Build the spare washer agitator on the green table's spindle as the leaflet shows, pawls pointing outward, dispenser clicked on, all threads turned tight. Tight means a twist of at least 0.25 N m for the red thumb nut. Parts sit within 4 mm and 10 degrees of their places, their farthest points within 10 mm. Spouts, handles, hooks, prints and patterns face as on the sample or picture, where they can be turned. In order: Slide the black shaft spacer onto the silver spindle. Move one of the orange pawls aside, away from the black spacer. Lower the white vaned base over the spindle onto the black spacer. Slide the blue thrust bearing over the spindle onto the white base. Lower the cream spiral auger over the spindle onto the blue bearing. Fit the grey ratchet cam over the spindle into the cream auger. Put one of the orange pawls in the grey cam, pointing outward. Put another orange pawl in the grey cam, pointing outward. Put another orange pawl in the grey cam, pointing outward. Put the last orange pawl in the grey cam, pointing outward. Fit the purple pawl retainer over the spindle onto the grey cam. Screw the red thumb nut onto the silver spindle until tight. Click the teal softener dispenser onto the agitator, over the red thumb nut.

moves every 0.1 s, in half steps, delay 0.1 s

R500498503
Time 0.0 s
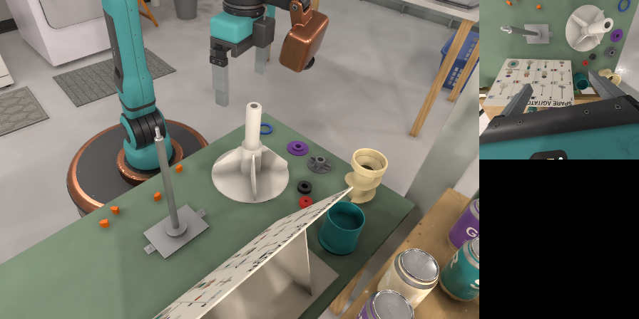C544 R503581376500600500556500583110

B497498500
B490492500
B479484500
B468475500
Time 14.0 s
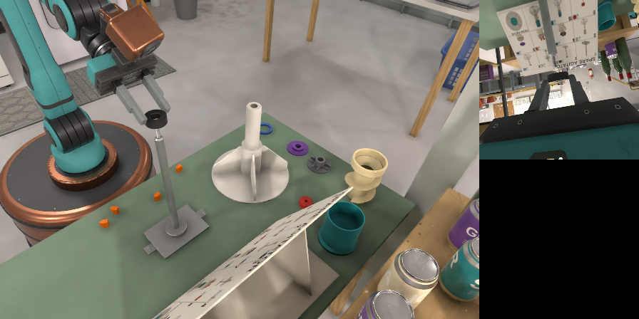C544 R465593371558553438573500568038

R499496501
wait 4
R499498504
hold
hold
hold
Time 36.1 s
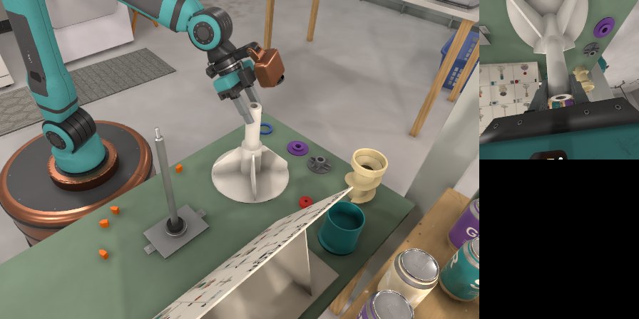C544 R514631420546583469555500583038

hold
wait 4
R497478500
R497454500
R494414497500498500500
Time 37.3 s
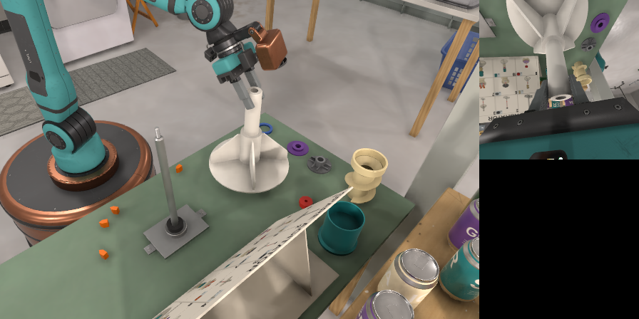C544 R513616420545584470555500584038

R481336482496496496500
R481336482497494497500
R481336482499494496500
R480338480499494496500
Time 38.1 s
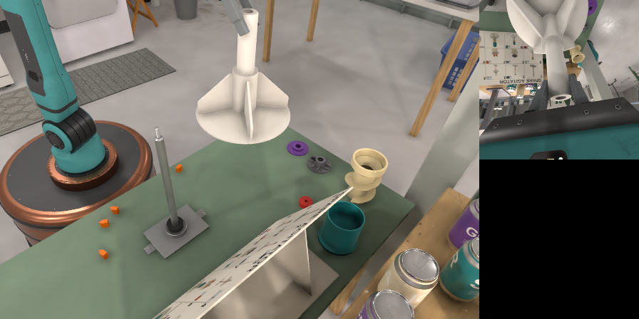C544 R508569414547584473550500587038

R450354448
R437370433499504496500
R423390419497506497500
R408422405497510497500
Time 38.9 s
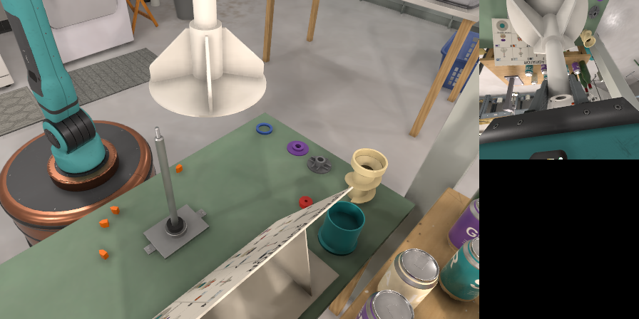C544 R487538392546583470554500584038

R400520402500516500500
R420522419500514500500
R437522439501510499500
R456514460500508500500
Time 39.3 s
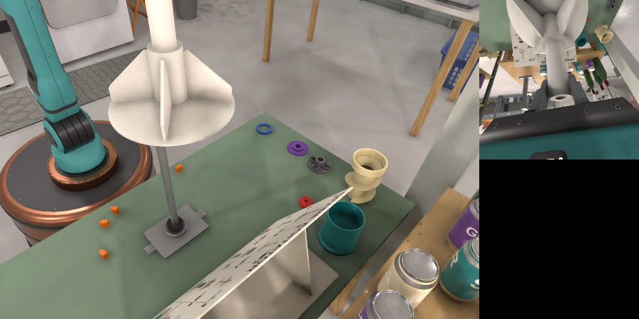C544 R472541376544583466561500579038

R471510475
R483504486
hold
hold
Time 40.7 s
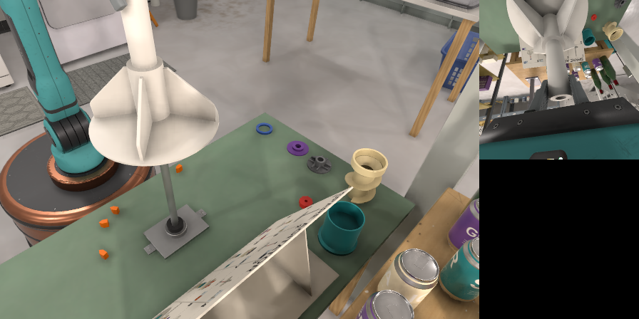C544 R466544370543583464564500577038

hold
hold
hold
R496506504
R494520503
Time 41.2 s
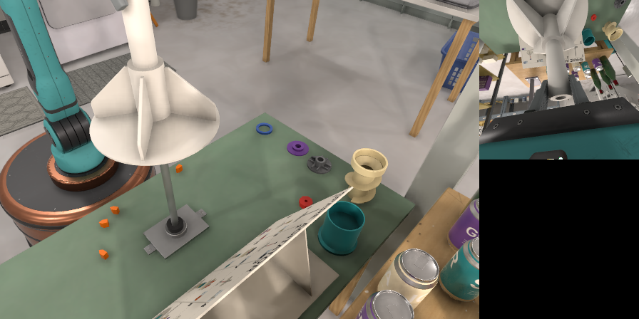C544 R467544370543583464564500577038

R494532503
R496538504
R497538506
R499536504
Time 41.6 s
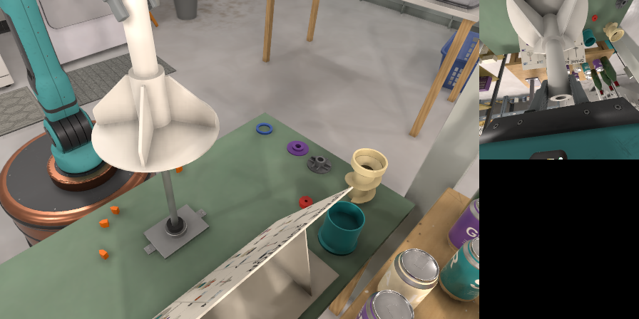C544 R466548370543583464564500577038

R497530503
R497528503
R497526503
R497532503
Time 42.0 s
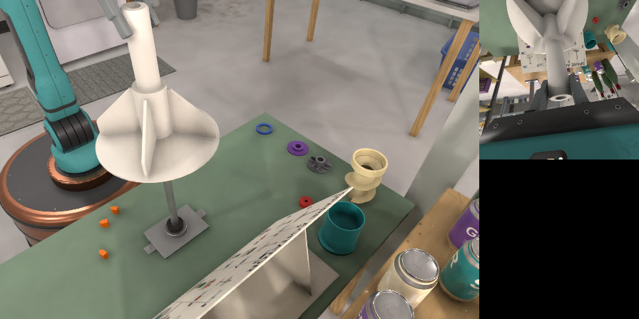C544 R466554370543583464564500577038

R499548501
R497564503
R499584504
R499596504
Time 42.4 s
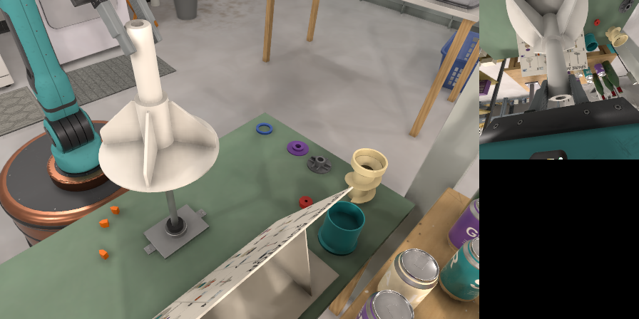C544 R466562370543583464564500577038

R499602504
R497606503
R497604503
R496604504
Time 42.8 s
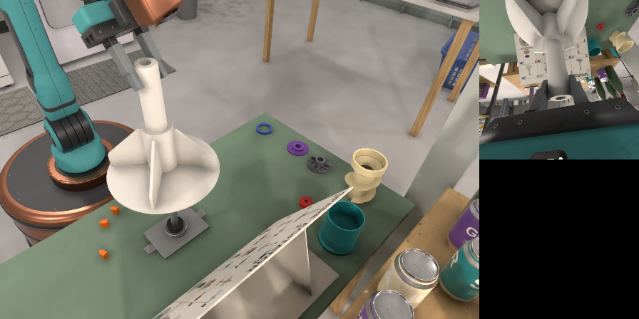C544 R467578370543583464564500577038

R496604504
R497606503
R497606503
R497606503
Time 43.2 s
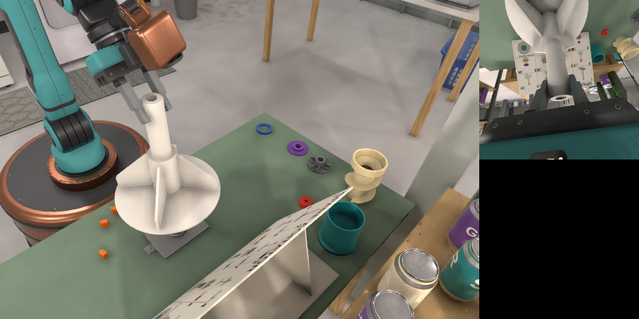C544 R466594370543582464564500577038

R497602503
R497596503
R497578503
R497558503
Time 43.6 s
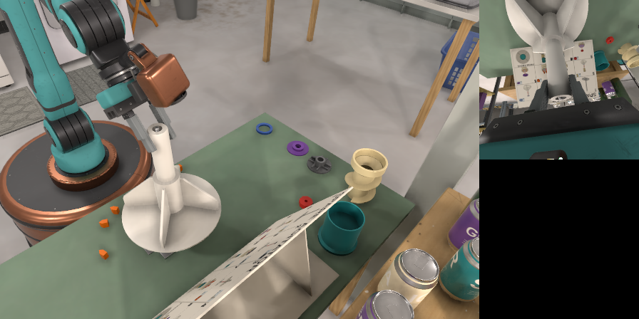C544 R466611370543583464564500577038

R497540503
R497528503
R499520501
R499512501
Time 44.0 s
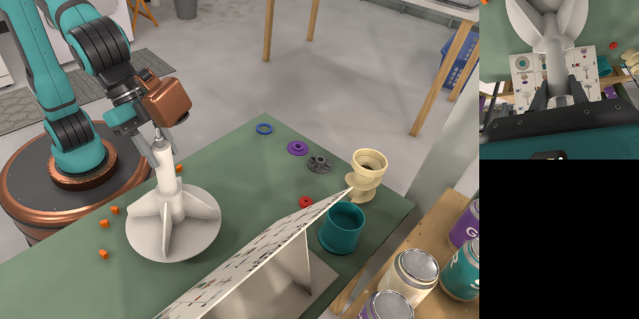C544 R466620370543583464564500577038

hold
hold
hold
hold
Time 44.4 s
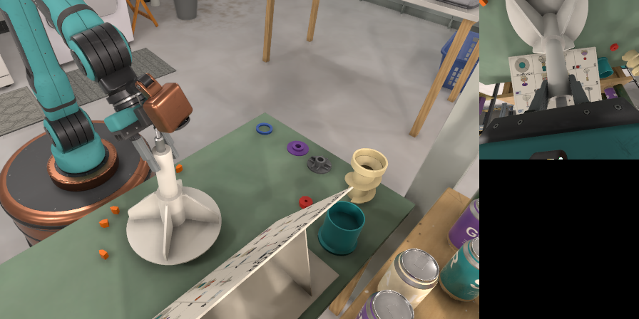C544 R466622370543583464564500577038

hold
R499496501
hold
hold
R500498500500500500512
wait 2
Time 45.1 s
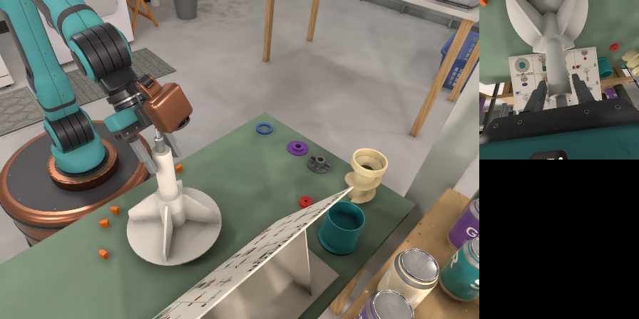C544 R466622370543583464564500577050

hold
R494490506
R485474513
R475450523
R464428532
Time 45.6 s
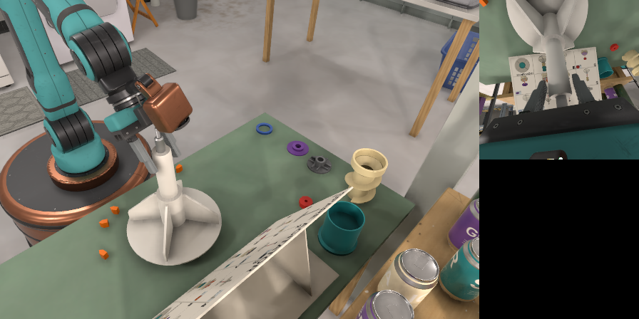C544 R466621370543583464564500577050

R461414546
R468410561500496500500
R493424585500492500528
R526452609499484499500
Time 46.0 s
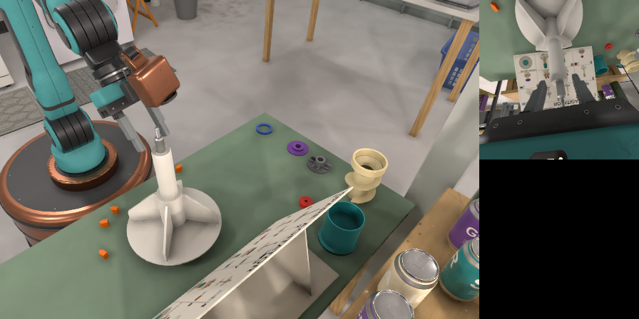C544 R461610376543583464564500577050

R554490622499480499500
R571524628497476497500
R577548628499476496500
R578564626499476496500
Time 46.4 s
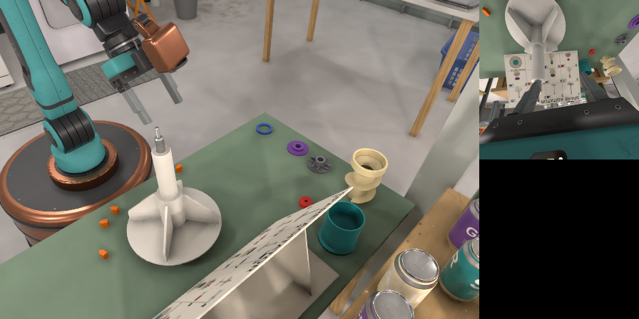C544 R466605392546582467557501582078

R577574625500476497500
R575582621500478497500
R574586619500478497500
R574590616501478496500
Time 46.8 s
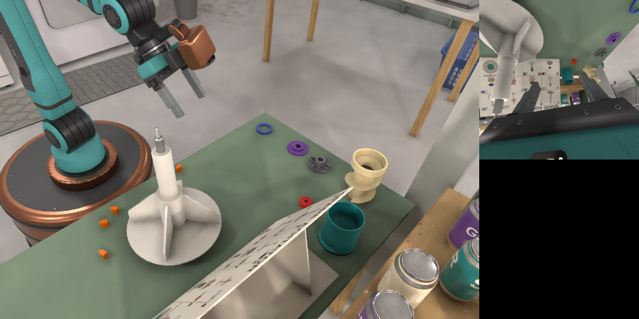C544 R478616411551581473546501589078

R571592616501478496500
R569594615501478496500
R571594614499478496500
R571594614499478496500
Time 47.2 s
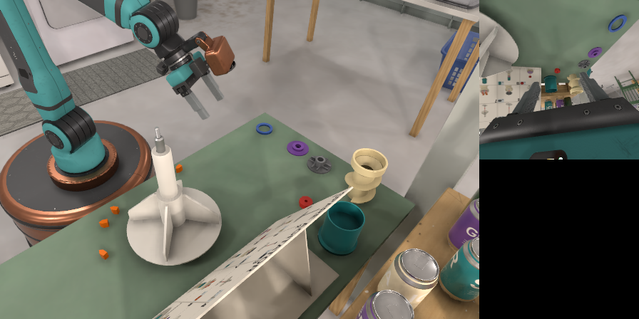C544 R489630429555581478536500593078

R571594614499480496500
R571594614501480496500
R569596615501480496500
R571594614501480496500
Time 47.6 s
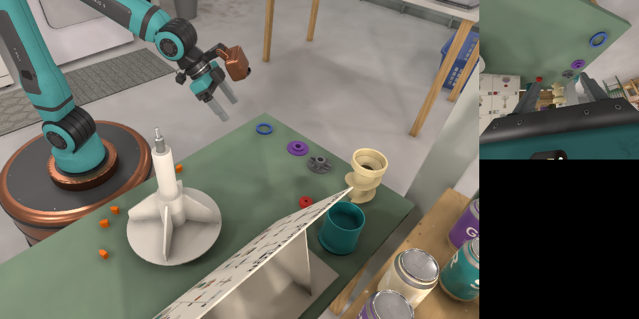C544 R499644446558579483526501597078

R567592609500482497500
R564586604500482497500
R555574590500486497500
R543560573500488497500
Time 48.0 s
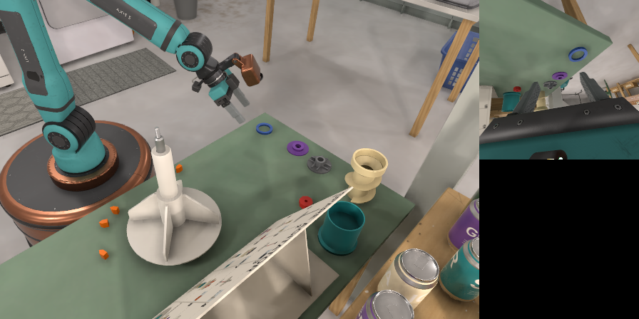C544 R510658463561579489517501599078

R530542552
R519526535501494499500
R510514521
hold
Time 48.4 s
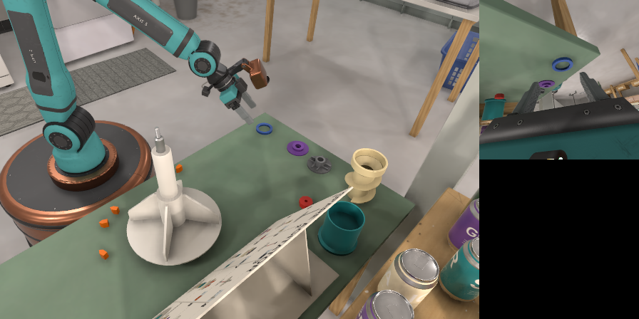C544 R516666472562578492512501599078

hold
hold
hold
hold
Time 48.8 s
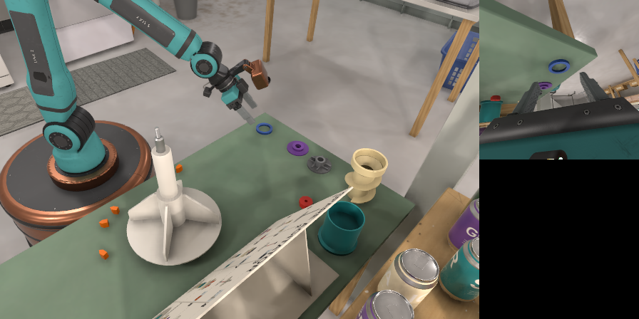C544 R517667474562578493511500599078

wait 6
R507508498500500489500
R517520497497500477500
R531534497497500466500
R540540497495500459500
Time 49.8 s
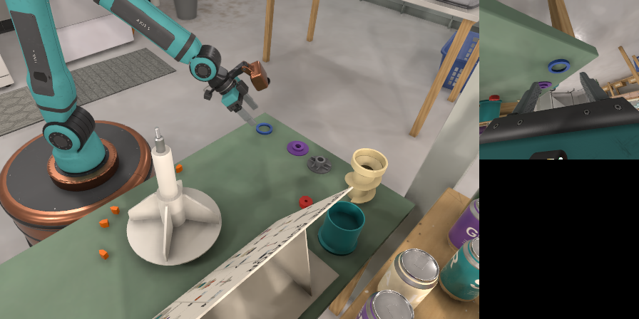C544 R518669473567574493511500599078

R538542498495500459500
R535538498495500462500
R527532498495500473500
R521526498497500483500
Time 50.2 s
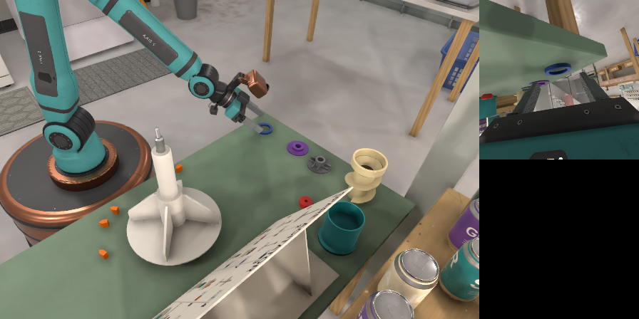C544 R524675473580559491511500599078

R516520498
R513514498
hold
hold
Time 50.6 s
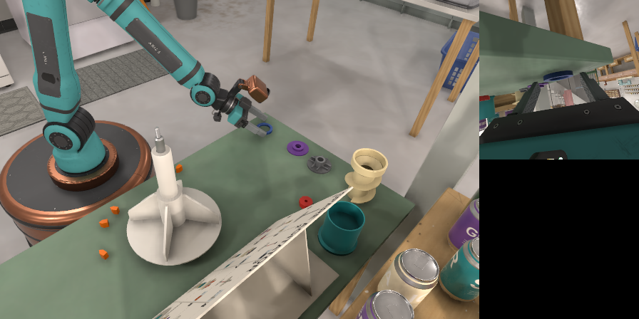C544 R527679473583555491511500599078

hold
R497498500
R497498500501500499497
R497498500501500499496
R497498500501500499497
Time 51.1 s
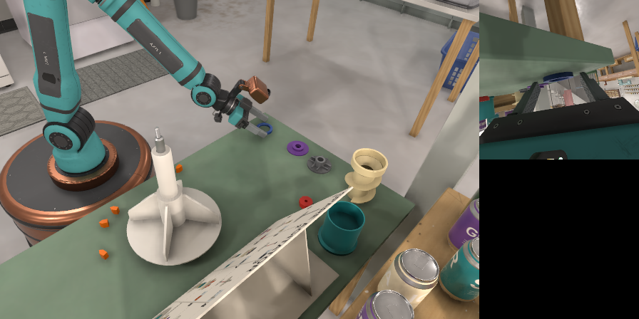C544 R527680473583554491511500599075

R499498499500500500500
R499496499500500500497
hold
R497496500500500500497
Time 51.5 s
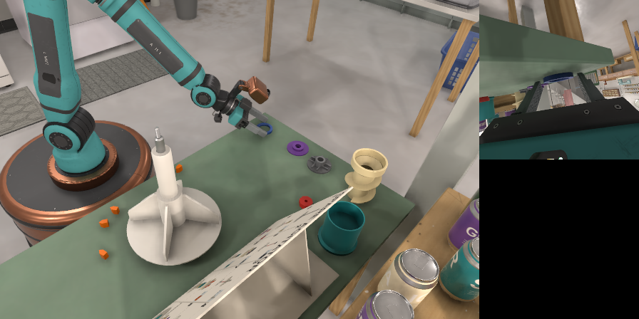C544 R527680473584554491511500599069

hold
R497498500500500500497
hold
R500498500500500500497
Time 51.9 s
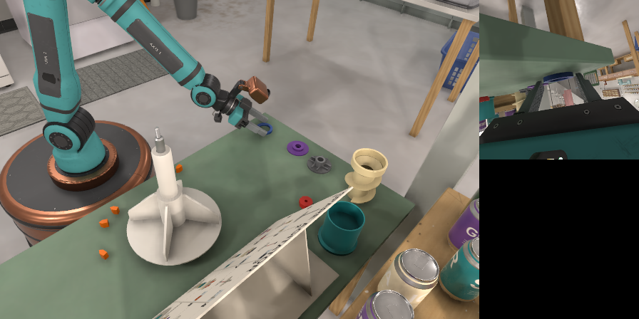C544 R527680473584554491511500599063

hold
R499496501500500500497
R497496500
R497496500500500500497
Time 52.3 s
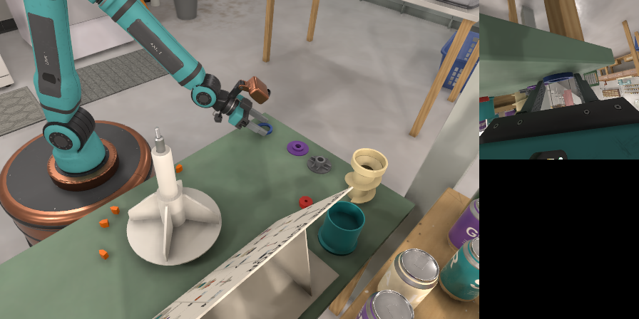C544 R527680473583554491511500599057

hold
R499498499500500500497
hold
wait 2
R497476500
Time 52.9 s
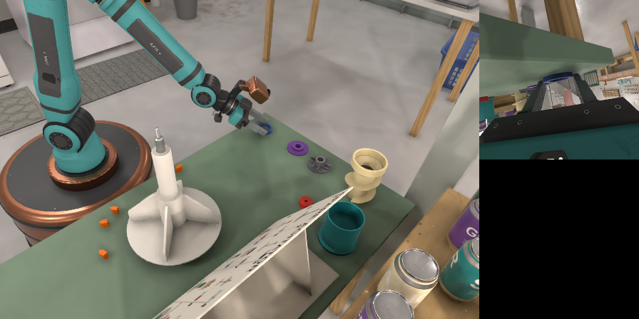C544 R527680473583554491511500599055

R496454496
R487418482500504500500
R475394462500506500500
R461382440500512500500
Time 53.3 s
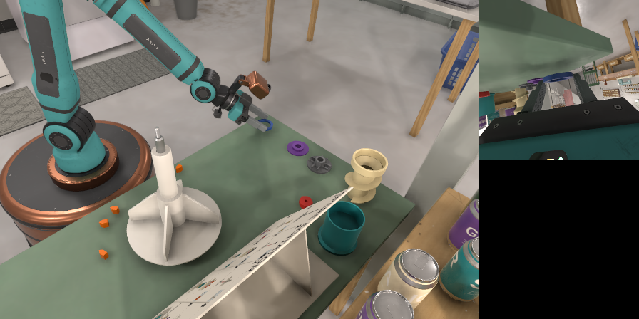C544 R527673471583555491511500599055

R449380420499514499500
R442382407500518497500
R438386400499518499500
R435388398500520500500
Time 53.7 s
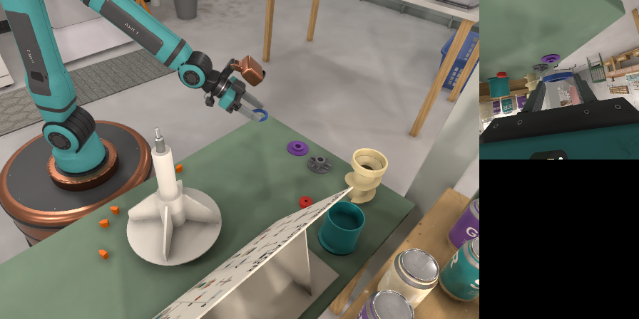C544 R520655460583554484518500598055

R436388396500520500500
R435388395500520500500
R435388392500522500500
R432390392500522500500
